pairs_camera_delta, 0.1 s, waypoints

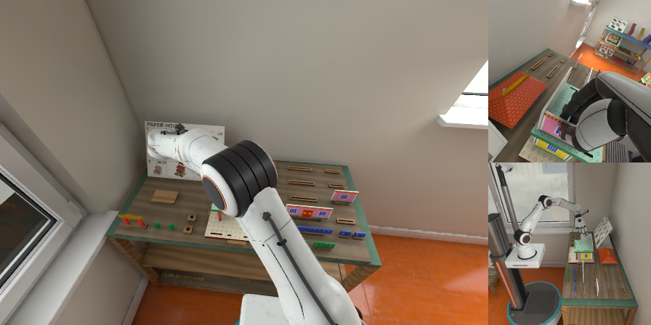R -105 54 877, 7 51 86, 100 1 -8, 1, tips 22 54 176, 34 76 178, 9 75 177, -14 61 80, -31 60 72. Base. Camera 1615, 0 -72 -70

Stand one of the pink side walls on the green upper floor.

position x=+1 y=+0 z=+0 rotation rx=-0.1 ry=+0.0 rz=+0.7 thumb thumb_x=+0 thumb_y=+16 thumb_z=-5 index index_x=-2 index_y=-7 index_z=-4 middle middle_x=-1 middle_y=-9 middle_z=-5 ring ring_x=+0 ring_y=+0 ring_z=+0 little little_x=+1 little_y=+0 little_z=+0 | base forward=+0 left=-1 turn_left=+0.0
